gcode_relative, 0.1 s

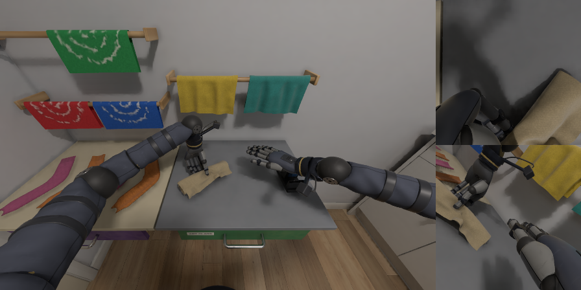R 508 -182 882, 28 25 -93, 69 62 37, 30, tips 55 104 75, 26 144 97, 4 154 102, -17 145 98, -40 123 86. L 549 58 836, -50 -33 -80, -66 -44 60, 9, tips 17 -27 126, 21 -52 126, 4 -50 127, -13 -49 122, -28 -49 109. Base. Head 0 39. Camera 136 0 1318, 78 0 -63, 0 -100 0

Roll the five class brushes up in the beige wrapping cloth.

T1 G91 G1 X0.0 Y0.0 Z0.0 A0.0 B0.0 C0.0 S30.0
T2 G91 G1 X2.1 Y1.1 Z-1.1 A-1.5 B2.2 C-0.1 S0.0
